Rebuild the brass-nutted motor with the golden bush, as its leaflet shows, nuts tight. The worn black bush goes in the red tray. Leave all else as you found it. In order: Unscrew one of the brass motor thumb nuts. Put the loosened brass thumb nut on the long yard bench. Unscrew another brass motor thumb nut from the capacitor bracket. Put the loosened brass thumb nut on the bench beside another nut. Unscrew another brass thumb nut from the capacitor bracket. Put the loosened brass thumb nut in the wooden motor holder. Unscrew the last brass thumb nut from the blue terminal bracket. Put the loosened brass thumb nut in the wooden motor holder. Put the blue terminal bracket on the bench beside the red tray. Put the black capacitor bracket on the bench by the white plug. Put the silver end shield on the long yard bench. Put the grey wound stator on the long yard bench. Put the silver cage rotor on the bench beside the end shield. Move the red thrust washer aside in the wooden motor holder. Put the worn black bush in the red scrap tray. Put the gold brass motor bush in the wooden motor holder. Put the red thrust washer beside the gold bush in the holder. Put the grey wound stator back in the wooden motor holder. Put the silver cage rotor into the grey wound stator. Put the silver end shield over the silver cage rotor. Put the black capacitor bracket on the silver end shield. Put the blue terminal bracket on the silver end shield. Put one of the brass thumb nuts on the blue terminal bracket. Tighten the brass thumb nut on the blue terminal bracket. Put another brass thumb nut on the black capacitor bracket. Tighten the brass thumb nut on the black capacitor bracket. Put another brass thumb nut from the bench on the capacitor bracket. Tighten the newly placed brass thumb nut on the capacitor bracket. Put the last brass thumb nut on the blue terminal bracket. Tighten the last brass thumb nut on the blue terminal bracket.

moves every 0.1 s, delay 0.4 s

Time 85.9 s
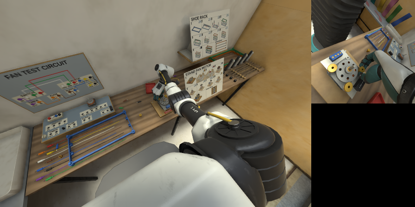C555 R508670377500600500434500425014t515533624i524563625m506562625r490542556l478542551e531606322 E471555

R500501499501532500500m500503500
R500501498500542500500
R500500497500549500500
R499501497500555500500
R499501497500557500500
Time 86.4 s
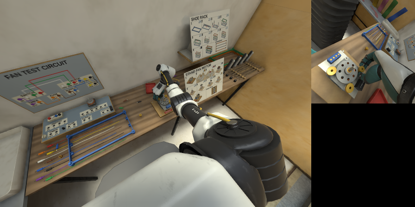C555 R508670377500600500423500436019t515531624i524566625m506564625r491541556l478541551e534608320 E471555

R498501498501557501500
R498501499501557501500i500499500
R498501498501557500500r500500501
R499500498501550500500
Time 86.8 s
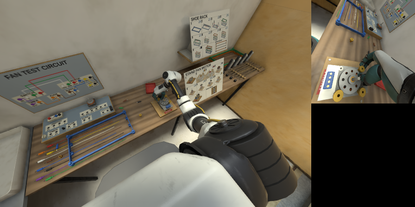C555 R508670377502600500400502509022t514529624i524566625m506566625r491541556l478541551e553623302 E471555

R499500498501531500500t500499501r500499502l501499502
Rm500501500r499500504l501499503
Ri500501500r499499503
hold
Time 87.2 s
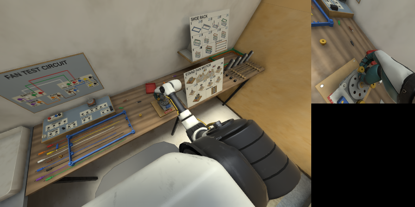C555 R508670377501600499427501569021t514529624i524565625m506566625r491541557l478541551e554630289 E471555

Rr500500502l500500502
Rr500500502
R499501500t501499500
Rt501504500i500496500m500495500r500500504l501499504
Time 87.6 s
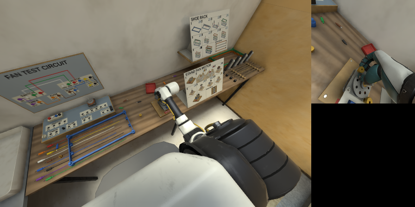C555 R508670377500600500441500581023t514528625i524566625m506566625r490540560l479540554e551633284 E471555

hold
R499501499500493500500t500504499i500499500m500499499r500500503
R499501499500474500500t501515495i499494498m500494497r500500499l500500499
R500502500500455500500t501513496m500495498r500500497l500500497
R500501501500446500500t501511497l501500497
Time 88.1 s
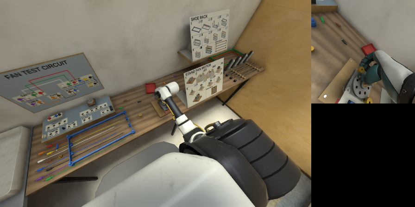C555 R508670377501600500441501581020t515530625i524564625m506564626r490540564l479539558e551633284 E471555

R500500501500444501500t500516495i499491497m500493497r500500497l501501497
R500500501499443501500t500520493i498489497m500491496r500500497
R500500501499441501500t500522492i498488496m500490496l500500498
R499500500500443501500t500522491i498487496m499489496r500500497l500500498
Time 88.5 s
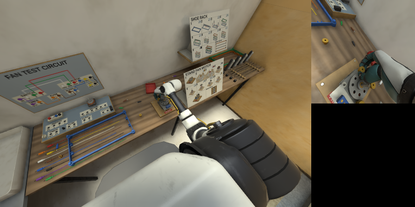C555 R508670377501600500414501551013t517534624i524563625m506562624r490540564l479539557e555630290 E471555

R499500500500449501500t499520492m499490496l500500498
R499500500500454500500t498517494i498490497m500492497r500501497l500501498
R499500499499463500500t498513495i498492497m500494497
R499500499499479499500t497510497i498493498m500495498r500501498l500501499
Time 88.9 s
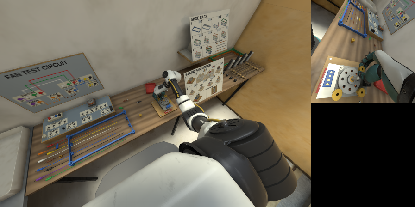C555 R508670377501600500403501475012t517535624i524563625m506561624r490540560l479539554e549620307 E471555

Rt497508497i499495498m500496498l500501499
Rt497504499i499496499m501497499r500501499
R500500499501500500500l500501499
Rt498507498i499495499r499501499
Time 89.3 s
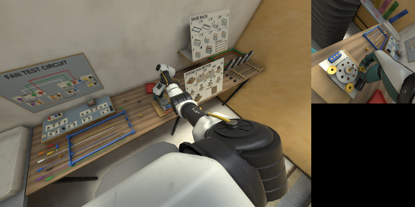C555 R508670377500600500431500427012t516535624i524563625m506561625r490541557l479540552e533608320 E471555

Rr499501499
Rt499506498i500496499m500497499
R499500499500501500500t500502499i500499499m500499499r501500500
R499500499500503500500t500499500i500501500m500501500
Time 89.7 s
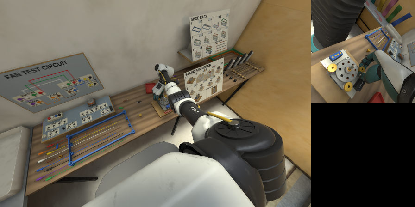C555 R508670377500600501434500425014t515533624i524563625m506562625r490542556l478542551e531606322 E471555

R500501500500516500500t500497500i499503500m500503500
R500501499500531500500t500497500i499503500m500503500
R500501498500541500500
R500500498500548500500i500501500
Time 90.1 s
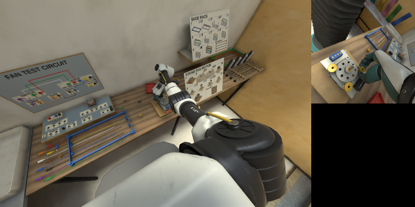C555 R508670377500600501433501426015t515533624i524563625m506562625r490543556l478542551e531606321 E471555

R500501497500554500500i500499500
R499501497500558500500
R499501497501558501500i500498500
R499500498501557501500
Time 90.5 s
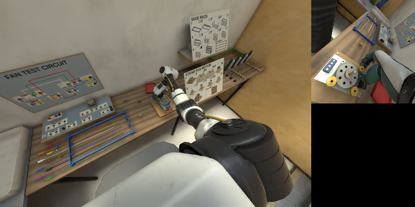C555 R508670377501600500405501468021t515530624i523567625m506566625r491542556l478542551e545617311 E471555

R498501498501556500500t500498500r499499502l500499501
R498500499501551500500
R498501499501534500500l500499501
Ri500501500r500500502l501499502
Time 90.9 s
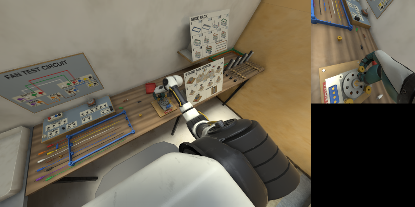C555 R508670377501600500407501536021t515530624i523565625m506566625r491542556l478542551e555625298 E471555

R500501500r500499504l501499505
hold
Ri500499500r500499507
R499501499t500504500i500495500m500496500l500499504
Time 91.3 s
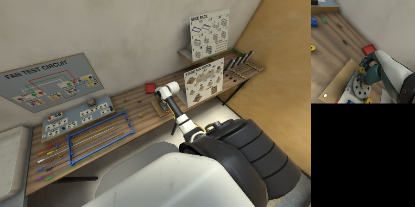C555 R508669377500600500441500581022t515528624i523565625m506566625r490541558l478541552e551632285 E471555

R499501499500499500500
R499501499500485500500i500497500r500500501
R500501500500465500500t501507498i500496499m500498499r500500499
R500501500500450500500t502518494i499490497m500493497r500500497l501501498
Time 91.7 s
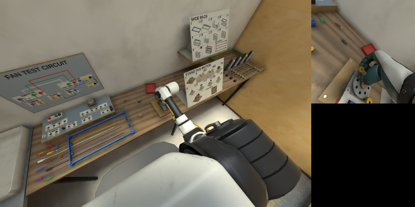C555 R508669377500600500441500581023t515528624i523565625m506566625r490540564l479540557e551633284 E471555

R500500500500444500500t503528488i498485494m499488494
R500500500500444501500t502529487i497484493m499487493r500500497l501501497
R500500501499442501500t502529487i497483493m499486493r500500497l501500497
R499499501499442501500t501526489i497484494m500487495r500500497
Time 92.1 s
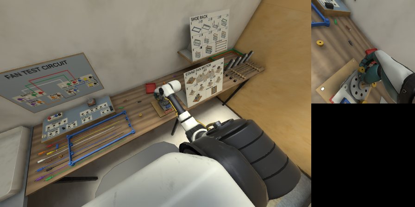C555 R508670377501600500420501560015t516532624i524563626m506562624r490540566l478539559e554631288 E471555

R499499500500445501500t501524490m500488495r500500497l500500498
R499499500500451500500t500521491i497486495m500490496r500500497l500500498
R499500500500456500500t499517494i497489497m500492497l500500498
R499499499500470500500t499512496i498491497m501495498r500501497l500501498
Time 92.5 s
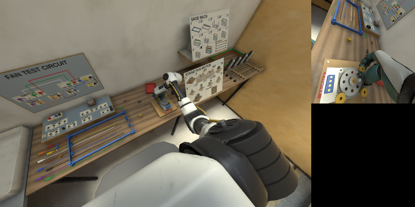C555 R508670377501600500401501487011t517535623i524562625m505560623r490540562l479540556e552622304 E471555

R499499499500485500500t498509498i498492498m501496499l500501498
Rt498507498i499494498m500497499
Rt498506498i499495498m500498499r499501499l500501499
Rt498504499i499496499m500498499
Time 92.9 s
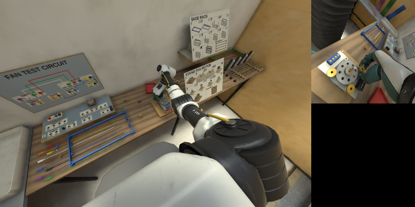C555 R508670377500600501429500430012t516535623i524562625m505561624r490540559l479540553e535610319 E471555

Rt499502499i499497499m500499499r500501500
R500500499500501499500t500501500i500499500m500499500r501500500l500499500
R500500499500508499500t500499500i500501500m500501500
R500501500500522500500t500497500i500504500m500503500r500499500
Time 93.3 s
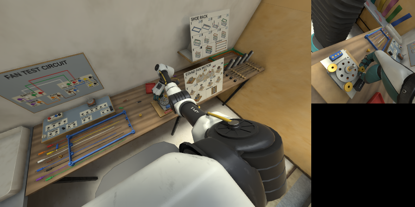C555 R508670377500600501434500425013t515533624i524562625m506562625r490541557l478541551e531606321 E471555

R500501499500535500500t500497500m500503500
R500501498500544500500
R500500497500551500500
R500500498500556500500t500499500r500500502l501500502
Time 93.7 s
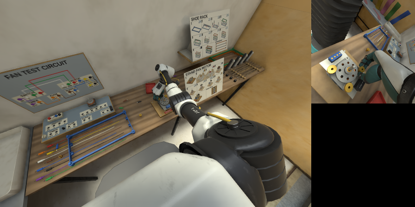C555 R508670377501600501428501430016t515532624i525564626m506563625r491541557l478541551e532607321 E471555

R499501498501557501500t500498500r500501505l501499505
R498501498501557501500m500501500
R499501498501557500500r500500503
R499501498501557500500r500500502l500500502
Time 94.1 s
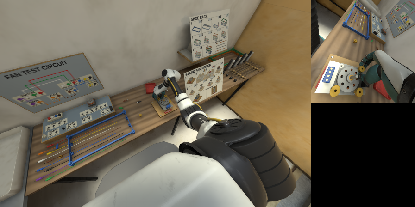C555 R508670377502600500401502485021t515530624i524567625m506565625r490540557l478540551e547619309 E471555

R499501499501545500500r500500502
R499501499501524500500l500500502
R499501500r499500502l500500502
hold
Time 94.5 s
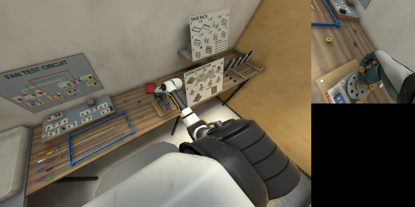C555 R508670377501600499419501559023t515528624i524567625m506566625r491541562l479539556e555628292 E471555

hold
Rr500499501
Rt500503501i500495500m500496501
Rr500499501
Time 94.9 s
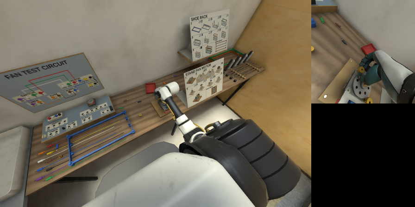C555 R508669377500600500441500581024t515528624i524567625m506566625r490541564l478539559e551632284 E471555

R499501499500496500500t500504500m500496500
R500501499500478500500t501511497i499494498m500494497r500500499
R500501500500458500500t500502500i499499500m500499500r501500500
R501501501500447500500i499499500
R500500500500444500500t499502500i499498500m500499500r500500501
